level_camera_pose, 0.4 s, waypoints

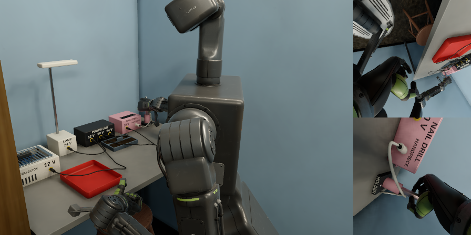R -160 524 1636, 11 31 94, -99 4 10, 3, tips 17 35 106, 18 62 109, 6 45 62, -10 44 56, -22 42 51. L -146 526 804, 6 -19 98, -15 -97 -18, 14, tips 17 -27 106, 17 -67 107, 7 -44 74, -10 -41 66, -22 -39 59. Base. Camera 624, 1 33 94, 100 -2 0
R460631659511531594401504510003t500500500i500500500m500500500r500500500l500500500 L464631451506481598485403482014t500500500i500500500m500500500r500500500l500500500 B500500500

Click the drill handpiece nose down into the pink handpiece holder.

R461634659511532594401505510000t503526479i508468473 L464632451506481598485403482014t500501500
